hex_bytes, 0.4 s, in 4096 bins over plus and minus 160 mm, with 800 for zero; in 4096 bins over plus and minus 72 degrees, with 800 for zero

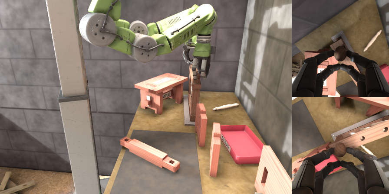R 240 301 946, 0 100 0, 48 0 88, 27, tips 18 -21 146, 18 21 146, -18 5 141, -18 -6 141. L 253 302 1210, -1 100 0, 77 0 -64, 26, tips 19 20 146, 18 -21 146, -18 -5 141, -18 6 141. Base. Camera 534, -1 39 92, 100 2 0

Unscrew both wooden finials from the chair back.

8498A78008098022C3E8680080080080080080080080080080080080084A8A38028038022C5EA78007ED8088008177FE80080080080080080D800800800
